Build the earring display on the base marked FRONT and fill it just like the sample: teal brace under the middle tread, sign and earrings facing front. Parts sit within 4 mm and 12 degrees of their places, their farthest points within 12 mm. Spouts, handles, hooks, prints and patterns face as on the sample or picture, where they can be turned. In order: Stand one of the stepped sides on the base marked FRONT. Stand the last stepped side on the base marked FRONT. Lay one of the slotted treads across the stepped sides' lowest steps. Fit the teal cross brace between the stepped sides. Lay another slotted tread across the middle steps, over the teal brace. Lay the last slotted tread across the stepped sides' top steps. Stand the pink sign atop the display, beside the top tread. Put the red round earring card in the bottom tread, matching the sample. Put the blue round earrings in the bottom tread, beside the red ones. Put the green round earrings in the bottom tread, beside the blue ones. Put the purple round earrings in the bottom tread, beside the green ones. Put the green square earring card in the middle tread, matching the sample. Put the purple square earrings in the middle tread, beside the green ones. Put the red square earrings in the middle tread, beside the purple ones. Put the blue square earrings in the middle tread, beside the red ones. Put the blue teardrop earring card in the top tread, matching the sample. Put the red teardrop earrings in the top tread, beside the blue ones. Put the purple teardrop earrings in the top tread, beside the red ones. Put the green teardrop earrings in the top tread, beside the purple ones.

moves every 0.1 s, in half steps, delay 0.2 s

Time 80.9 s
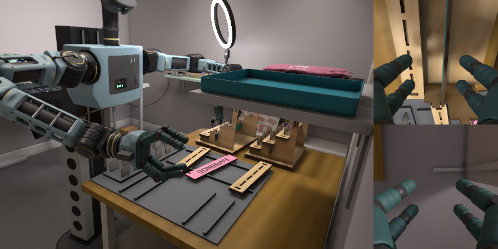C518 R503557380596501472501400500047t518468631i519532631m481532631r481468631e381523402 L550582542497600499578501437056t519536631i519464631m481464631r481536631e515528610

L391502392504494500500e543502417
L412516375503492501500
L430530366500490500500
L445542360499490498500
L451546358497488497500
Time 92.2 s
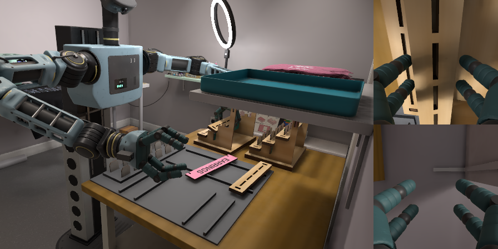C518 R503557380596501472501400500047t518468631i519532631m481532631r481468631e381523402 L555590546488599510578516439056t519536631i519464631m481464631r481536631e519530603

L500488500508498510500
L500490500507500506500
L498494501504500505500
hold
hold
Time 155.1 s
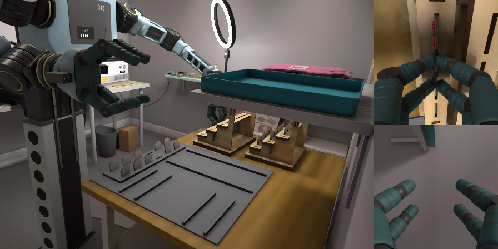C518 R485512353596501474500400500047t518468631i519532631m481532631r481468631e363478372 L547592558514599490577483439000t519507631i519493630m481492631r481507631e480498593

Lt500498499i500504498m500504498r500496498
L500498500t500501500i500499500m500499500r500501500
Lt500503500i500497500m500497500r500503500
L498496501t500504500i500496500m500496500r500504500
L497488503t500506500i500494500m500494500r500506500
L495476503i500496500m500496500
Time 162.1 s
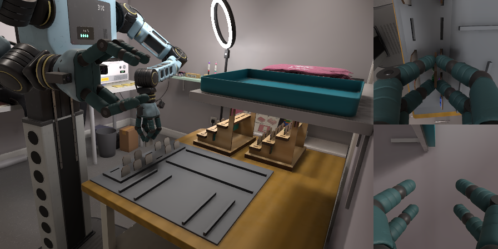C518 R485512353597501474500400499047t518468631i519532631m481532631r481468631e363479372 L477586484504600493581493442000t519507630i519493630m481493631r481507631e491516564

L603494606499502496500
L603494606499502496500
L601496608499502496500
L601498608497502495500
L601498608498502493500
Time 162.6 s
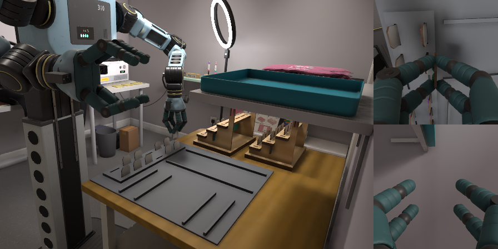C518 R485512353597500474500400500047t518468631i519532631m481532631r481468631e363479372 L501585507506600493580491441000t519507630i519493630m481493631r481507631e487503584

L601498608498502491500
L599498609496502491500
L596500610496502491500
L591502605496500491500
L580506594497500489500
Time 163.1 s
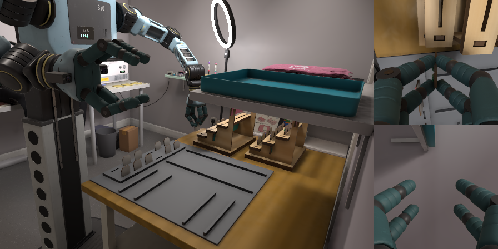C518 R485512353597501474500400500047t518468631i519532631m481532631r481468631e363479372 L523585531510599490579486440000t519507630i519493630m481493631r481507631e480495594

L562512575496500491500
L539516551498502491500
L521518530
hold
hold
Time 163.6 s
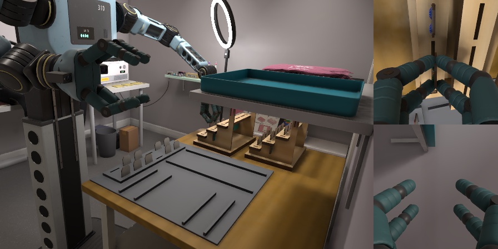C518 R485512353597501474501400500047t518468631i519532631m481532631r481468631e363479372 L539587548516598487577479440000t519507630i519493630m481493631r481507631e478494596

L498500500
hold
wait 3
L499498498
hold
hold
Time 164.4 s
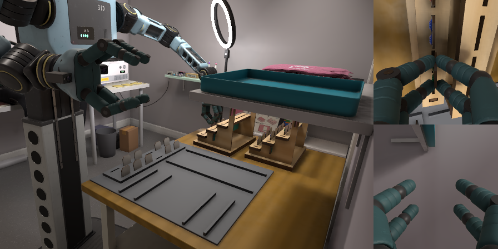C518 R485512353596501474500400500047t518468631i519532631m481532631r481468631e363479372 L539588549517598487577479440000t519507630i519493630m481493631r481507631e479494596

L498500500
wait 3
L496500501
L493502502
L493506504
L493506504
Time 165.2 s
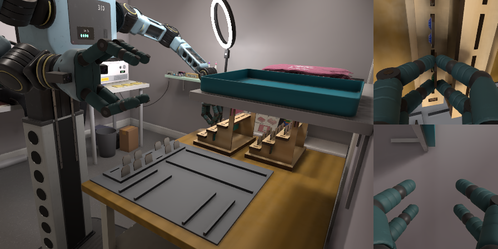C518 R485512353596501474500400500047t518468631i519532631m481532631r481468631e363479372 L539589549517598487577479440000t519507630i519493630m481493631r481507631e479494596

L495508503e505496497
L498510501
L500510500
L500510498501500502500
L500508498503500505500
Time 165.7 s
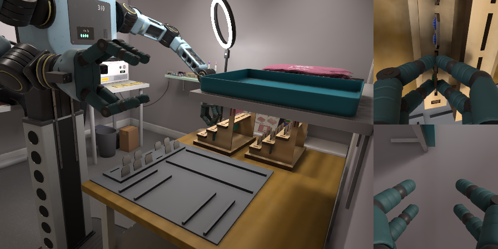C518 R485512353596501474500400500047t518468631i519532631m481532631r481468631e363479372 L538591549517598487577479440000t519507630i519493630m481493631r481507631e479494596

L500508498505500505500
hold
hold
hold
L498500501
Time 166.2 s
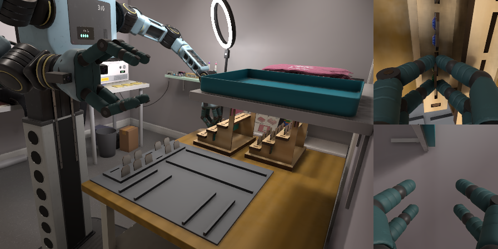C518 R485512353596501474501400500047t518468631i519532631m481532631r481468631e363479372 L539592548514598489577482439000t519507630i519493630m481493631r481507631e481495594

hold
Lt500492496i500513494
Lt500496499i500506498m500507497r500493497
L498498501t500501500i500499500m500499500r500501500
Lt500502500i500498500m500498500r500502500
Lt500504500i500496500m500496500r500504500
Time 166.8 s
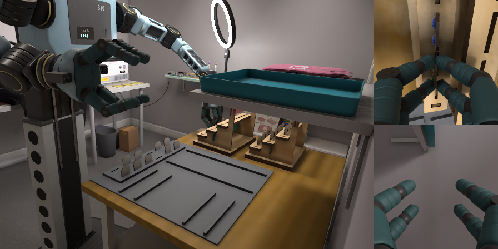C518 R485512353596501474500400500047t518468631i519532631m481532631r481468631e363479372 L539592548514598489577482439000t519507630i519492630m481492631r481507631e481495594

L498490501t500504500i500496500m500496500r500504500
L497478503i500497500
L490468498501500502500t500502500m500497500r500503500
L481464487t500502500i500499500
L464468464505498505500i500498500m500498500r500502500
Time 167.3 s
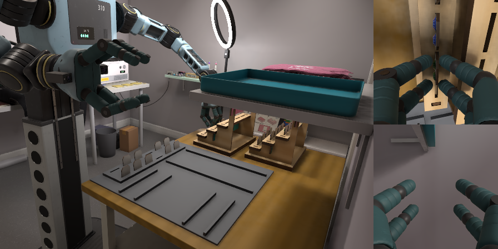C518 R485512353596501474500400500047t518468631i519532631m481532631r481468631e363479372 L539590549514598489577482439008t519512631i519488630m481488631r481512631e480494595

L444478437506496508500
L426490409506496508500
L415500394506496508500i500499501
L409506387506496508500
L409512385504496507500
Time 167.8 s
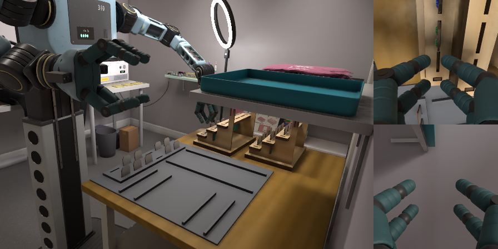C518 R485512353596501474500400500047t518468631i519532631m481532631r481468631e363479372 L528585537510599494579488440012t519514631i519486630m481486631r481514631e482495593

L410516383503498505500
L409520385501498504500e536548431
L407522384
L407520386
L404518388
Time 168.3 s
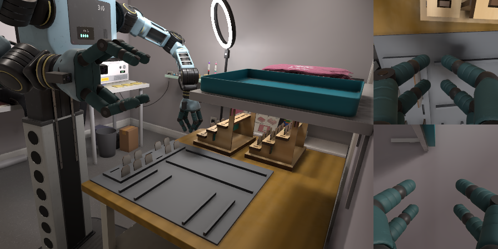C518 R485512353596501474501400500047t518468631i519532631m481532631r481468631e363479372 L508588511506600497581493442013t519514631i519485631m481485631r481514631e489505580

L401514391498498500500
L399510392
L398508394497498497500
L398508394495498497500
L398508396495498497500e479544392
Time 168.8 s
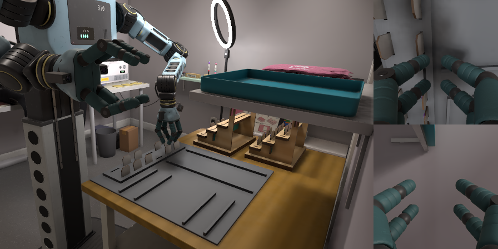C518 R485512353596501474500400500047t518468631i519532631m481532631r481468631e363479372 L486592486506600497582493443013t519514631i519485631m481485631r481514631e491519558

L408510407495498497500
L422514423495498497500
L447524448495498497500
L472534470
L491540487
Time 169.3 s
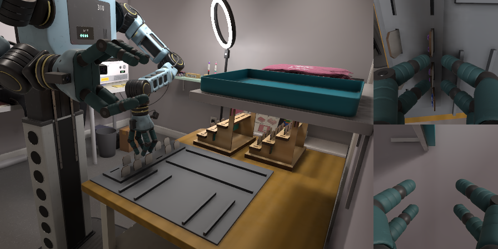C518 R485513352596501474500400499047t518468631i519532631m481532631r481468631e363478372 L466595464509599494582489444013t519514631i519485631m481485631r481514631e485527538

L499538498
L502528500
hold
hold
hold
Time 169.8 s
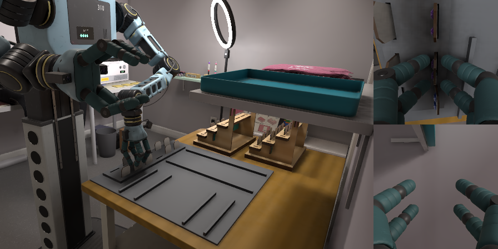C518 R485512353596501474500400499047t518468631i519532631m481532631r481468631e363479372 L464603461510599493582488445013t519514631i519485631m481485631r481514631e483529535

hold
hold
hold
L501500504
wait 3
Lt500496501i500506500m500505500r500495500
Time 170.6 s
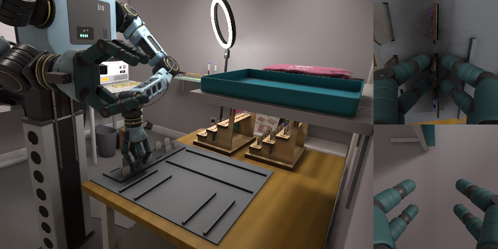C518 R485512353596501474500400499047t518468631i519532631m481532631r481468631e363479372 L465603462510599493582488445013t519514631i519485631m481485631r481514631e483529536

hold
Lt500495500i500506500m500505500r500495500
Lt500494500i500506500m500505500r500495500
L499496504t500494500i500506500m500505500r500495500
L497486503t500499500i500501500m500501500r500497500
L497470505t500496497i500508496m500507497r500494497
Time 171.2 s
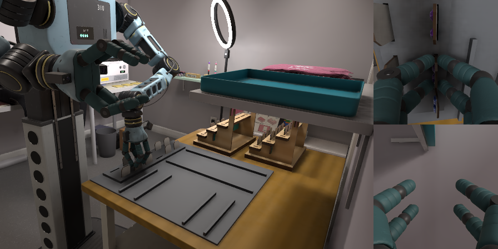C518 R485512353596501474500400499047t518468631i519532631m481532631r481468631e363479372 L465603462510599493582488445000t519508632i519492632m481491631r481509631e483529536

L496446507t500492495i500514492m500513493r500488494
L499428512t500489494i500518490m500517491r500485491
L507420520i500516491r500486492
L521424532501502502500i500516492m500515492
L542446547r500486493
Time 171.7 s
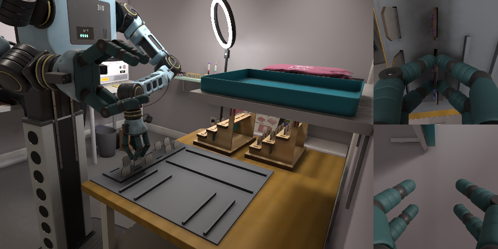C518 R485512352597501474500400499047t518468631i519532631m481532631r481468631e363479372 L464593463510599493582488445000t519507631i519493631m481492631r481507630e486526538

L565472563501504502500
L583496580
L596508594500504502500
L602510604
L601504608
